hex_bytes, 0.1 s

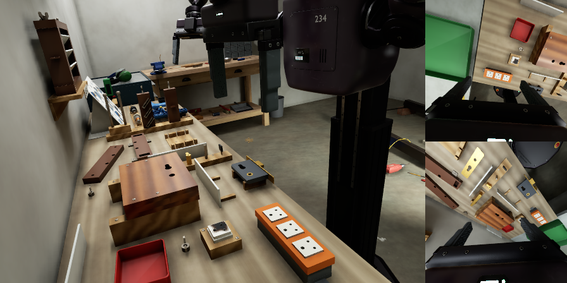R -70 83 902, -18 92 -34, 93 5 -37, 110. L 32 91 393, 0 100 0, -49 0 87, 110. Base. Camera 445, -4 37 93, 99 11 0

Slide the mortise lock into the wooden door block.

7F382980A7FE7AC77A000800800800800800800000800800800
